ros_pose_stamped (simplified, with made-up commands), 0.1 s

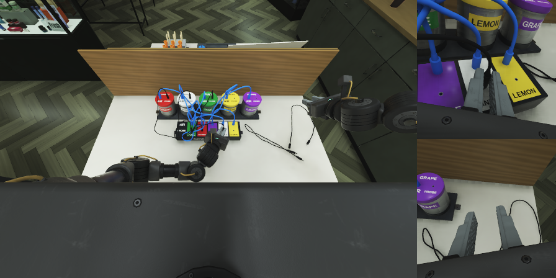R 515 -418 268, 80 0 -60, 19 -95 26, 28. L 495 -77 67, 85 -39 -34, -42 -91 -1, 10. Base. Head 0 63. Camera 111 1 705, 46 0 -89, 0 -100 0
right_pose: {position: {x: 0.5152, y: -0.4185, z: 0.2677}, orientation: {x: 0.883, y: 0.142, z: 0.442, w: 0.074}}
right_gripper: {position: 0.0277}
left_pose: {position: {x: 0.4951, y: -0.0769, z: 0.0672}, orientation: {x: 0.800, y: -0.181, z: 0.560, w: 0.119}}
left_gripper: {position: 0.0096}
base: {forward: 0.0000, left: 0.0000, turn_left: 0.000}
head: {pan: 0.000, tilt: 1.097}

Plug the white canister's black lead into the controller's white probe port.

right_pose: {position: {x: 0.5167, y: -0.4190, z: 0.2668}, orientation: {x: 0.883, y: 0.142, z: 0.441, w: 0.073}}
left_pose: {position: {x: 0.4953, y: -0.0771, z: 0.0563}, orientation: {x: 0.807, y: -0.182, z: 0.549, w: 0.118}}
left_gripper: {position: 0.0001}
